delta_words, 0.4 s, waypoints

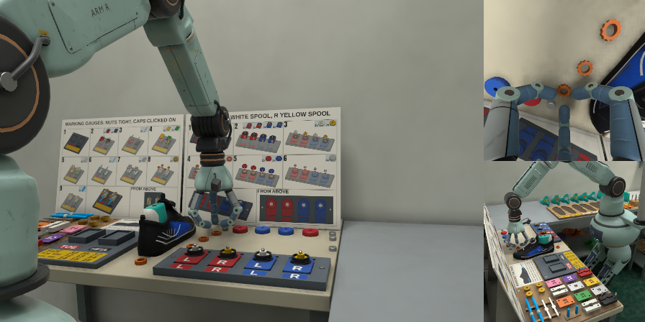R -72 244 894, 0 100 0, -92 0 38, 27, tips 0 -22 132, 19 11 132, -19 11 132. Base. Camera 265, 0 10 100, 100 4 0

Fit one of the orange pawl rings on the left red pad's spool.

R right 1 down 16 near 1t500500500i500500500m500500500 B500500500
